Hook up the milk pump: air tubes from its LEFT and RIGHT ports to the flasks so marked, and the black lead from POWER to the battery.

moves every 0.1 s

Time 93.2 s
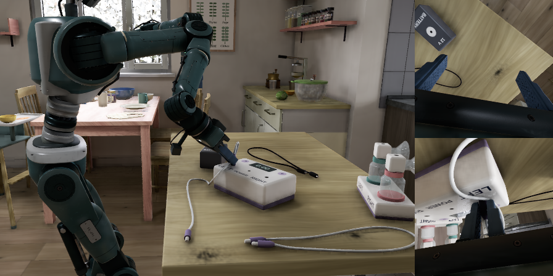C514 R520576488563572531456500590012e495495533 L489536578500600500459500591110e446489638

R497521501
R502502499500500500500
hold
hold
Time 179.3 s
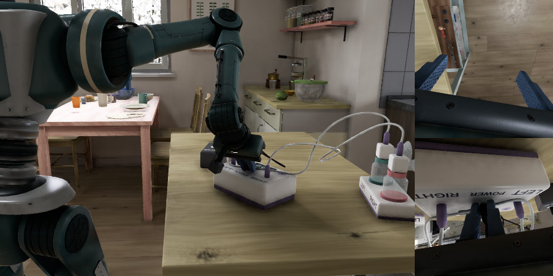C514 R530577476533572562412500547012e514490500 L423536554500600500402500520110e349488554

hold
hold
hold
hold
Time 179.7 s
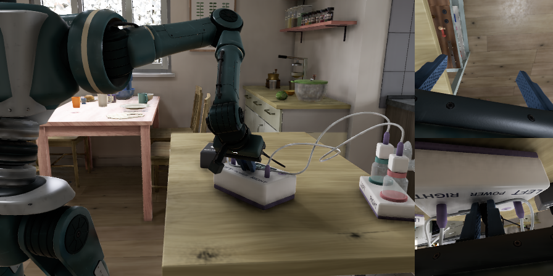C514 R531577476532572562412499547012e513490500 L424536555500600500402500520110e349488554

hold
R501500500500500500500
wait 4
R500500500
hold
hold
hold
R500500500500500500510
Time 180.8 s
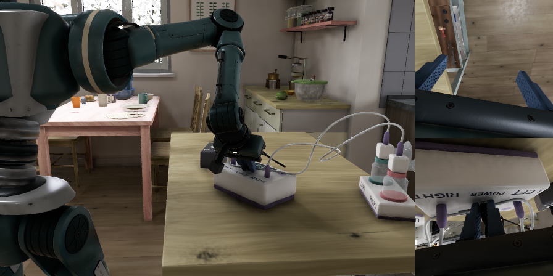C514 R531577476532572562412499547012e513490500 L424536555500600500402500520110e349488554

R501501500500500500508
R502501500
hold
hold
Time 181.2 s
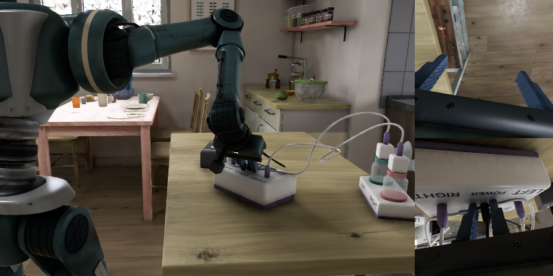C514 R531577476532572562412499547020e514490500 L424536555500600500402500520110e349488554

hold
R500499501497500501500
R500496501492500505500
R500491501486500508500
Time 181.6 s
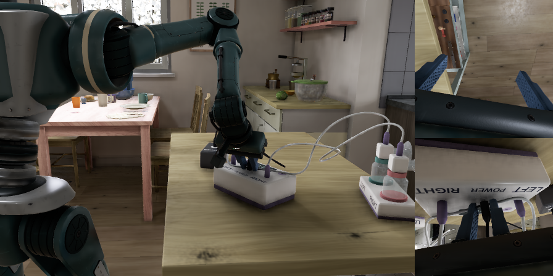C514 R531576476528578556412499547020e511488504 L424536555500600500402500520110e349488554

R500486500480500510500
R500485499479501511500
R501488499483501509500
R501493499489500506500
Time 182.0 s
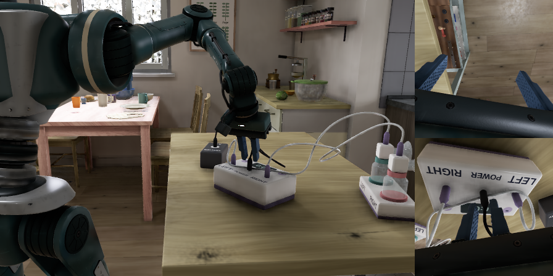C514 R531571476517593533412499547020e495485518 L424536555500600500402500520110e349488554

R501497500495500502500
hold
R500500500500500500500
hold
hold
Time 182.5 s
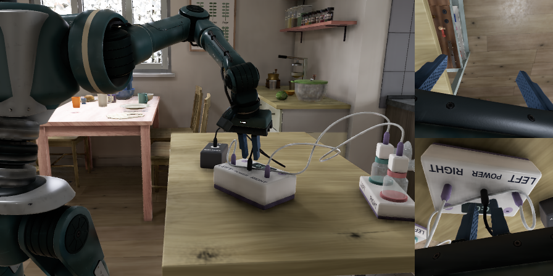C514 R531570476516594530412500547020e492485520 L424536555500600500402500520110e349488554

R499501501
R498502503500500500480
hold
hold
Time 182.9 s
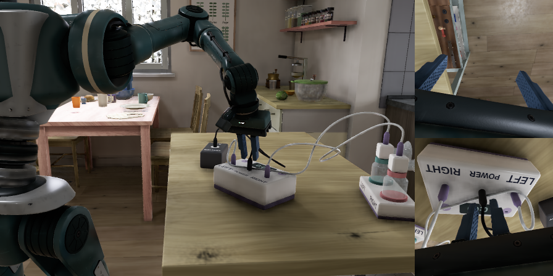C514 R531571477516594530412500547020e491485520 L424536555500600500402500520110e349488554

hold
hold
hold
hold
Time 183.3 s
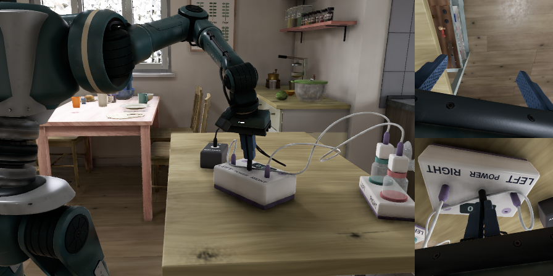C514 R530570477516594530412500547004e491485520 L424536555500600500402500520110e349488554

hold
R501501501501500500500
R500501499504500498500
R500501498507500496500
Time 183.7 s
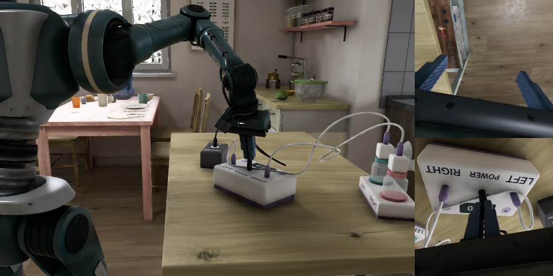C514 R530570476517593534412499547004e493485519 L424536555500600500402500520110e349488554

R500501498506500496500
hold
hold
hold
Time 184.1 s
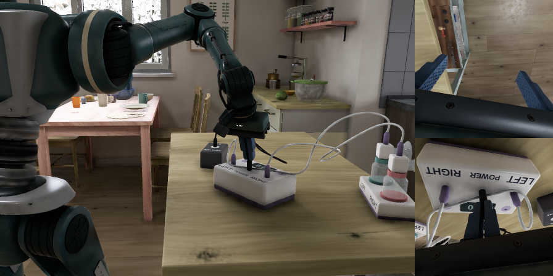C514 R530570476519591537412500547004e496484517 L424536555500600500402500520110e349488554

hold
R500502501
R500504501
R500506501500500501500
